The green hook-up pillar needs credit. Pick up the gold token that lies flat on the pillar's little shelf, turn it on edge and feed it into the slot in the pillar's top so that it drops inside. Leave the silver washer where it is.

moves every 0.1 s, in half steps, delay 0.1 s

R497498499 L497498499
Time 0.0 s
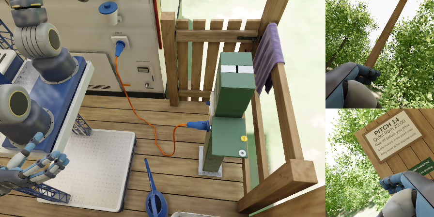C558 R427604293561496579575471440081t513490603i518589604m503590605r489590602e368542300 L447610466568494427436543436081t513510603i518411604m503411605r489410602e377553460

Rm500499500
Ri498500500m500484499r500491501
Ri496500500m500463488r500464495
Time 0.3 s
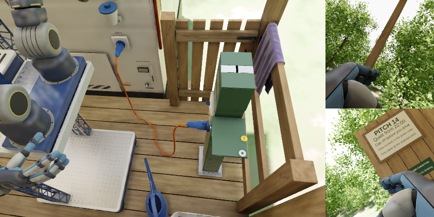C558 R427604293561496579575471440081t513490603i518589604m503589605r489590602e368542301 L447610466568494427436543436081t513510603i518411604m503411605r489410602e377553459

Ri496500500m501453468r502446473
Ri497500500m502464463r502456456
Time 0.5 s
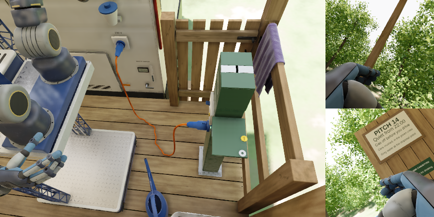C558 R427604293561496579575471440074t513490603i515589604m503563600r489567602e368542301 L447610466568494427436543436081t513510603i518411604m503411605r489410602e377553459

Rm502483472r502479460
hold
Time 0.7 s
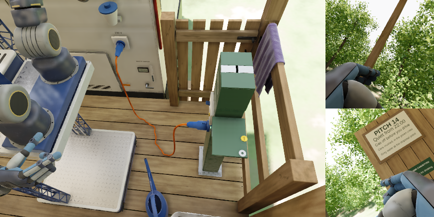C558 R427604293561496579575471440062t513490603i513589604m505539573r491534570e368542301 L447610466568494427436543436081t513510603i518411604m503411605r489410602e377553459

R498500501m500498494
Rt500501500i500499500m500500496r500500497
